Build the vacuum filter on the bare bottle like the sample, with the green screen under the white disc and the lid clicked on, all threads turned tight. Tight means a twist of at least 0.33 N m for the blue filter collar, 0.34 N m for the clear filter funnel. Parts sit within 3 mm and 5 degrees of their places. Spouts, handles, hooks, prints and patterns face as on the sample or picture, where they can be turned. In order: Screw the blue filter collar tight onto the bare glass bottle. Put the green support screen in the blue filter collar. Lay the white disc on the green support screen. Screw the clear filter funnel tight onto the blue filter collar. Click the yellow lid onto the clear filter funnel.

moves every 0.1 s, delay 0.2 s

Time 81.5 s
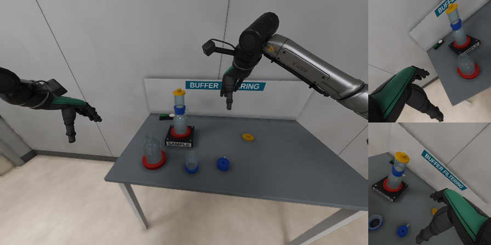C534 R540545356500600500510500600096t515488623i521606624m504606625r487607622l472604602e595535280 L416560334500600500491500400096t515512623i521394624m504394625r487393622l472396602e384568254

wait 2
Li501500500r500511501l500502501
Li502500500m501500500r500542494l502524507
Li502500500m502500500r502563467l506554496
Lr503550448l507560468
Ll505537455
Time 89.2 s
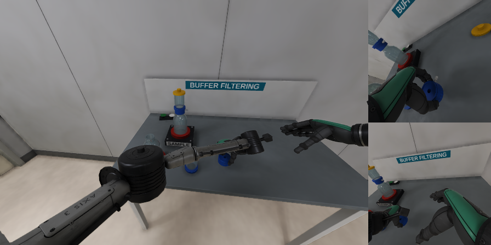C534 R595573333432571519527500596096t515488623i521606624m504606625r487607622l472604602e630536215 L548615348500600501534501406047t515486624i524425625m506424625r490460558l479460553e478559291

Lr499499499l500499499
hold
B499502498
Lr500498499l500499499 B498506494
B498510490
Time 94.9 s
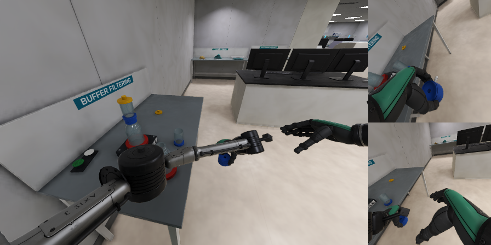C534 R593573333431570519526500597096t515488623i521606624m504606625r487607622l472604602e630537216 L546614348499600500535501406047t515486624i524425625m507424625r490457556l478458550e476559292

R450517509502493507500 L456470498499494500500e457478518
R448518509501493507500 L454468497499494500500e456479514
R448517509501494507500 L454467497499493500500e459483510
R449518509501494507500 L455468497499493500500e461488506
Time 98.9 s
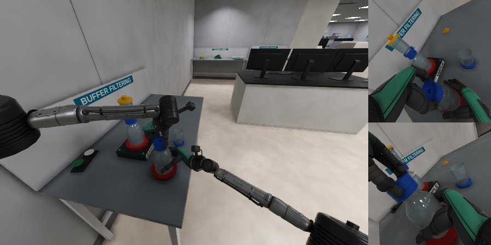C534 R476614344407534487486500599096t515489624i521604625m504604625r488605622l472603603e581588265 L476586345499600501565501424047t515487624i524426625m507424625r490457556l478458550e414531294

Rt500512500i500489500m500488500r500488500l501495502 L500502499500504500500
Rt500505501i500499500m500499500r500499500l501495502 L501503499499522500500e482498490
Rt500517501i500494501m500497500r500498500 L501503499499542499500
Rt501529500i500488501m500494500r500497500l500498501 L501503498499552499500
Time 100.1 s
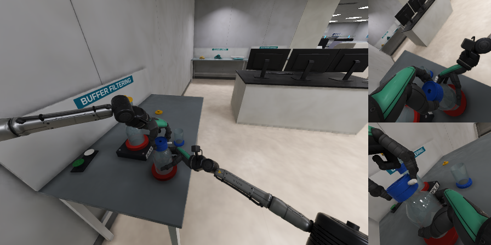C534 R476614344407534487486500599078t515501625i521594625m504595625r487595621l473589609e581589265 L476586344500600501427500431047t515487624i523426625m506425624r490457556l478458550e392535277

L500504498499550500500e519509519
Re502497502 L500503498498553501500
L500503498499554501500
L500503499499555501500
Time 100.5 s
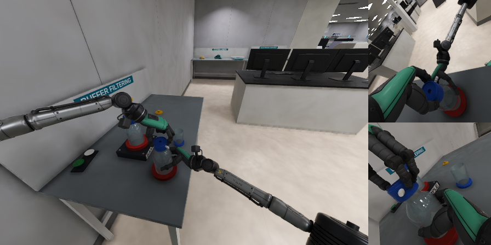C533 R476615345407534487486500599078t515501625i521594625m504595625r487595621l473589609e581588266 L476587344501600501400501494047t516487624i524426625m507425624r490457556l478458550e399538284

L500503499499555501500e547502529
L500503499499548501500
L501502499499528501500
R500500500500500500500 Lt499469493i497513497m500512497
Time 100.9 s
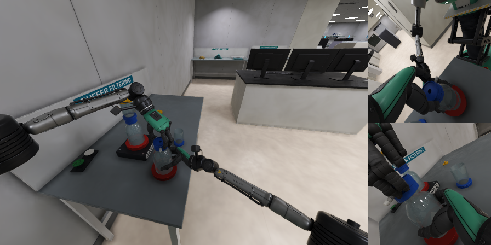C534 R476614344407534487486500599078t515501625i521594625m504595625r487595621l473589609e582588266 L476586343502600500425501566047t517488624i524427625m507425624r490457556l478458550e416539295

L501502499500502501500
hold
hold
L503502499
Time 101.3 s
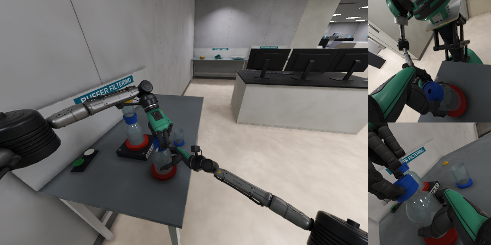C534 R475614344407534487486500599078t515501625i521594625m504595625r487595621l473589609e582588266 L475586343501600500436501577047t517488624i523427625m507425624r490457556l478458550e418539296

Lt497468493
R502500500
R503500501t501530498m500490499r500495501
hold
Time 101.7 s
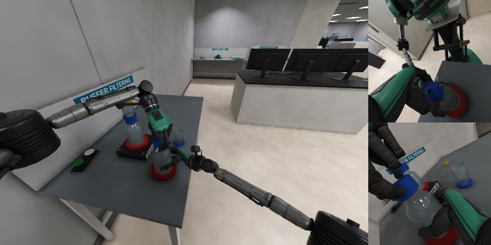C534 R476614344407534487486500599078t516501625i521594625m504595626r487595621l473589609e582588266 L475586343501600500436501577047t517488624i523427625m507425624r490457556l478458550e418539296

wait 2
Lt499479497i499508499m501508499
L502502499500500501500t500495500i500502500m500502500
Lt500501500i500499500m500499500
Lt500501500i499498500m500498500
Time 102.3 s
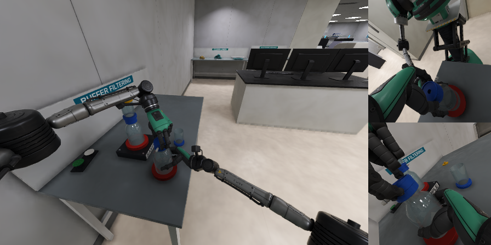C534 R476614344407534487486500599078t516501625i521593625m504594625r487595622l473589609e582588266 L475586343501600499436501577048t515489624i523427625m507425624r490457556l478458550e418539296

L501502500t500501500i499497500m500497500
Lt500501500i500497500m500497500
Lt500504499i500491500m500493500r500501502l500501501
Rt500531498r501496500 L500498500501497500500t500506500i501488500m500491501r500503503l501502505
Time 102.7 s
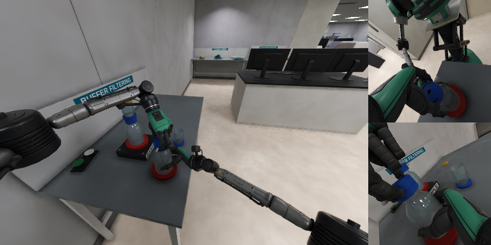C534 R476614344407534487486500599078t515500625i521593625m504594625r487595622l473589609e582588266 L476587343500600499436501577053t515492624i523424625m507423624r490457556l478458550e418540296

L500489501504483504500t500504500i501491500r500502506l500501504
L499481503507467508500t499500500m500496501r500501504l501502504e473484486
L499481503506457508500t500498500l501501504e469482482
L500487502504452505500t500498500r500500502l501501504e471486482
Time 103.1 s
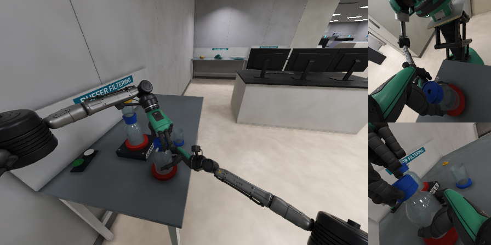C534 R476614344407534487486500599078t515500624i521593626m504594625r488595622l473589609e582588265 L475584343496600503424495565069t515497624i524413625m507414625r490460561l478460555e412536293

L500494501502450503500r500500502e472492481
L500498501501449501500r500500502e475493481
L500500501500449499500r500500502l500500501
L500498501500449499500r500500502
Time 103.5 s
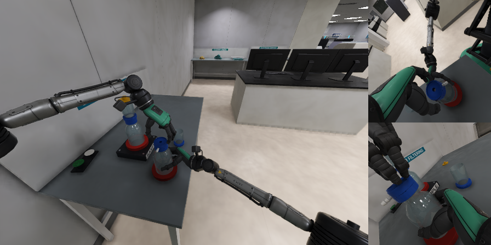C534 R476614345407534487486500599078t515500624i521593626m504594625r488595622l473589609e582588266 L475580344486599501401486500067t515495624i524412625m507413626r490460563l479461559e401532285

L500500500500449500500e490487489
L500500500500449500500r500500501
L500499500501449499500
L499500501501448500500
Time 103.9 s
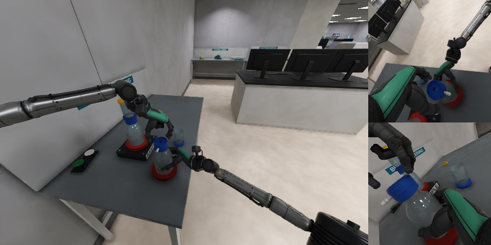C533 R476615345407534487486500599078t515500624i521593626m504594625r488595622l473589609e581588266 L475580345489599491428486432067t515495624i524412625m507413626r490460566l479461559e396528281

L499499501500448500500e514488511
L500499501500448500500
L500500500500449501500
L499500500500449501500e529490518
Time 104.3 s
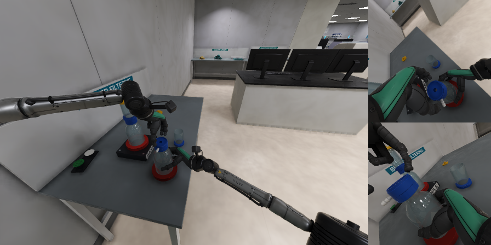C534 R476614345407534487486500599078t515500624i521593626m504594625r488595622l473589609e582588266 L475580344499599486494486401067t515495624i524412625m507413626r490460566l479461559e401523284

L499500500500448501500
L499499500500448501500
L499500499500448500500e532500517
L500501498500448500500e532494514
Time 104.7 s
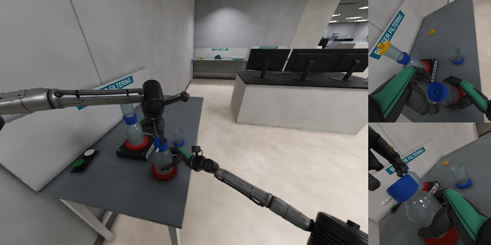C533 R476615345407534487486500599078t515500624i521593626m504594625r488595622l473589609e581588266 L475580345509599490563487424067t515495624i524412625m507413626r490460566l479461559e413521292

L500504498499449500500e535485509
L500508499499450500500e533484506
L499512499500454500500e527493506
L499514499500462501500e519502505
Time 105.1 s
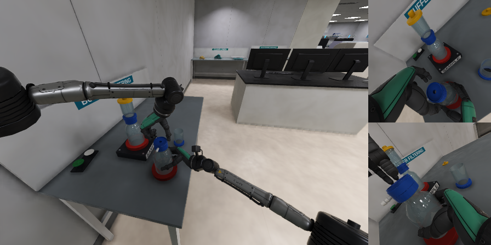C534 R476614344407534487486500599078t515500624i521593626m504594625r488595622l473589609e582588266 L475581344514599498598486488067t515495624i524412625m507413626r490460566l479461559e426516296

L500510500500478500500e512503504
hold
L500500500
hold
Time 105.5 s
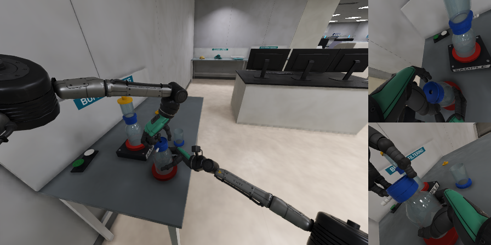C534 R476614344407534487486500599078t515500624i521593626m504594625r488595622l473589609e582588266 L475586344513599504594487533067t515495624i524412625m507413626r490460566l479461559e432517297

hold
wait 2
L501499499t500494500i500506500m500505500
L502499498500501500500
L502499499t500495500i500505500m500505500
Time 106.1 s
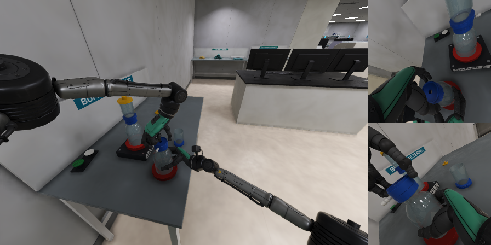C534 R476614345407534487486500599078t515500624i521593626m504594625r488595622l473589609e582588266 L475586344513599504594486532067t515495624i524413625m507413626r490460566l479461559e432517297

Lt500495500i500505500m500505500
Li500505500m500505500
Lt500496500i500505500m500501500
Lt499500500i499500500
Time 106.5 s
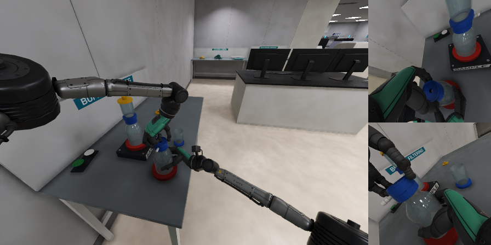C534 R476614345407534487486500599078t515500624i521593626m504594625r488595622l473589609e582588266 L476586344513599504594486531053t515488624i524420625m507419626r490460566l479461559e432517297

Lt500489499i499504499m499506498r500500499l500500499
L501501500500502500500t501478497i499510499m499512497r500500497l501500497
L501501500500508500500t502470494i499514498m499515496
L500501500500525500500t502472494i499514498r500500497l501499497
L500501501500542500500t501471493i499516497m500516496r500500497l501500497
L500501501500550500500r500500497l500500498e479491491
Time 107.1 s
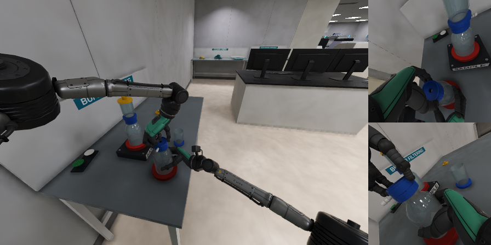C534 R476614345407534487486500599078t515500624i521593626m504594625r488595622l473589609e582588266 L476586344513599503597487522049t516485624i523422625m506420625r490460563l479461557e430516297

L500501500499552500500r500500497l500500498
L500501500499552500500e471494487
L500501500499552500500r500499497l500499498
L500501500499552500500
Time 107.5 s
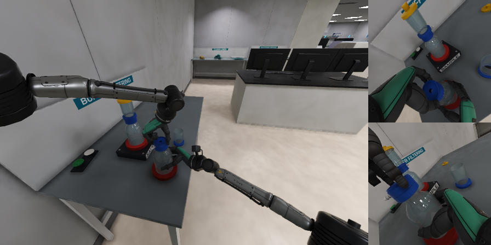C534 R476614344407534487486500599078t515500624i521593626m504594625r488595622l473589609e582588266 L476586344511599493587487452048t516485624i523422625m506421625r490460559l479461554e420513292

L500501499499552499500e467506484
L500501499499552499500t499471494r499499499l500499499
L500502499499552499500e471511484
L500502498499552499500
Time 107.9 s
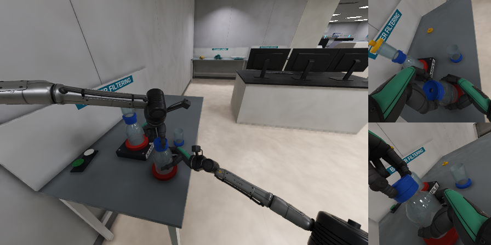C534 R476614344407534487486500599078t515500624i521593626m504594625r488595622l473589609e582588266 L476586344503599487529487405048t517485624i524422625m506421625r490459557l479460552e407515285

Rt499531498i501484501m501491500r499495500 L500502498499552499500r500498499l500499499
L500502498499551500500e487512493
L499502498499550500500
L499502498498549500500
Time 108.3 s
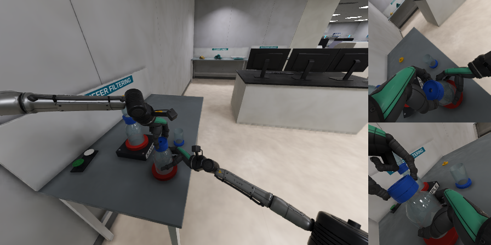C534 R476614344407534487486500599078t515500624i521593626m504594625r487594621l473589609e582588266 L476586344493599489455487412049t516485625i523422625m506421625r490458556l478458551e398520281

L499502498498549500500
L499502498498550500500
L499502498498551500500e516513516
L499502499498552500500
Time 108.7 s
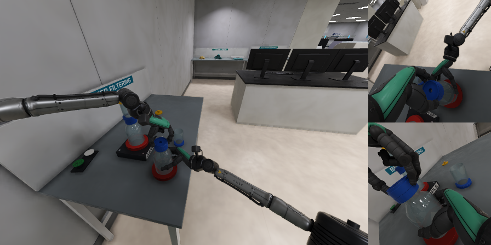C534 R476614345407534487486500599078t515500624i522593626m504594625r487594621l473589609e581588266 L476586344487599497407487465049t515485625i523422625m506421625r490457556l478458551e399527284

L499502499498553500500
L499501499498553501500e532505520
L499501499499552501500
L499501499499552501500
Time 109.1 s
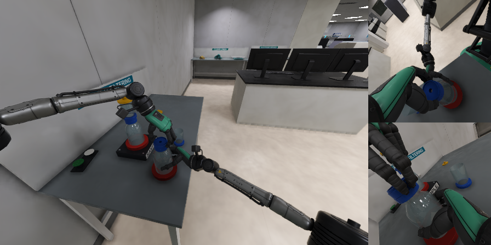C534 R476614345407534487486500599078t515500624i522593626m504594625r487594621l473589609e582588266 L476586344489599506409487539049t515485625i523423625m506421625r490457556l478458551e410531292

Ri499484500r501495501 L499501500499551501500e535501515
L500501500499535501500t499471493i499514498m500515497
L501500500499514501500
hold
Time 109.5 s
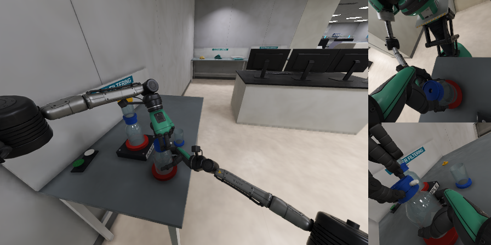C534 R476615345407534487486500599078t515500624i521593625m504594625r487595622l473589609e581588266 L476587344496599513459487590049t515486625i524423625m506421625r490457556l478458551e422531297

L501500500500500501500
hold
hold
Lt499482497i499509499m500509498
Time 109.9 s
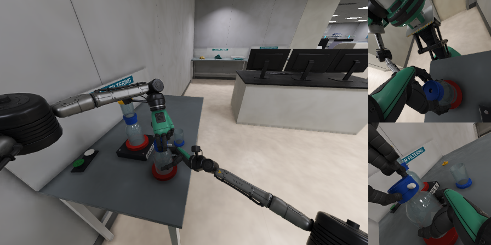C534 R476615345407534487486500599078t515501624i521593625m504594625r488595622l473589609e582588266 L476587344496599512464487592049t515485625i524423625m507421625r490457556l478458551e423532298

L501501500500499500500t500497500i500501500m500502500
Lt500501500i500499500m500499500
L501500500500499501500t500501500i500498500m500499500
Lt500501500i500498500m500498500
Lt500502500i500498500m500498500
Lt499507500i500493500m500493500r500501502l500501502
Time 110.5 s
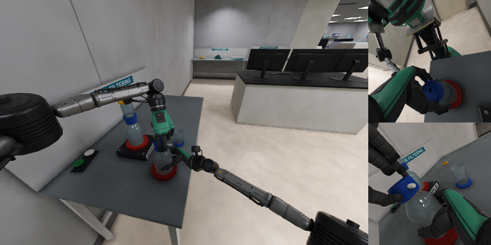C534 R476615345407534487486500599078t515500624i521593625m504594625r488595622l473589609e581588266 L476587344495599512464487592054t516488625i524420625m507419625r490457556l478458551e423532298

L500498499500496500500i500492500m499492500r500501504l500501503
L500490499500480500500i500495500m499495500r500503505l501502506
L501481500501462500500t500501500m499500500r500501506l500501504
L501483501501452500500m500501500r500500504l500500502e469491485
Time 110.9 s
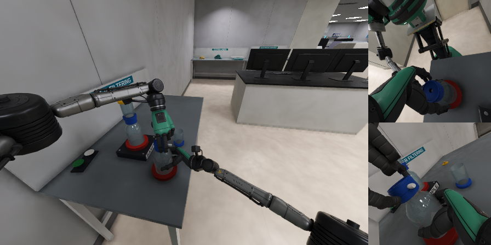C534 R476615345407534487486500599078t515500624i521593625m505594625r488595622l473589609e581588266 L476585344493599512453487587067t515494625i524413625m506411625r490459560l478459554e421531297

L500491500500449499500r500499503l500500502e467490482
L500497500500448499500r500500502
L500498501501448499500
L500500501501448500500r500501501l501500501e474493481
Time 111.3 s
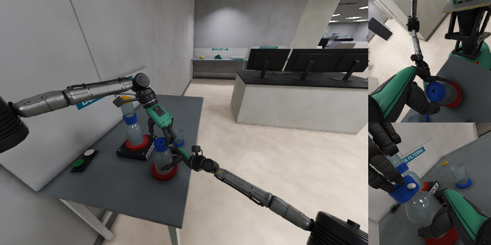C533 R476615345407534487486500599078t515500624i521593625m504594625r488595622l473589609e581588266 L476581344487599505407486533067t515494625i524413625m506412625r490459564l478460558e408528290

L500499501500448500500r500501501
L500500500500448499500e484486483
L500499500501448499500l500501501
L500499500501448500500e497481491
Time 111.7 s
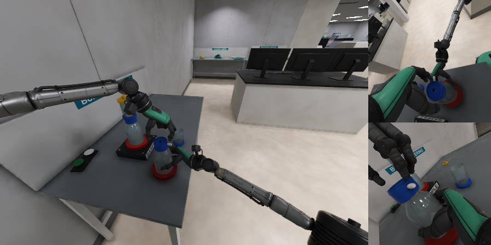C534 R476614344407534487486500599078t515500624i521593625m505594625r488595622l473589609e582588266 L476580344487599494410486459067t515494625i524413625m506412625r490460566l479460559e398523282

L500500500500448500500
L500500501500448500500e511480502
Rt500531499m499491500r501496500 L499500501500447500500
L499499501501447501500
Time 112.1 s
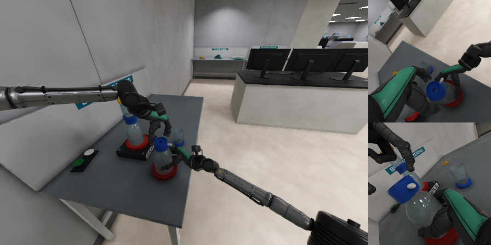C534 R476614344407534487486500599078t515500624i521593625m505594625r488595622l473589609e582588266 L476580344495599487463486408067t515494625i524413625m506412625r490460566l478461559e399516280

L499499500501447501500e529484514
L499499500500447501500
L499499500500447501500e535489516
L499500499500447500500
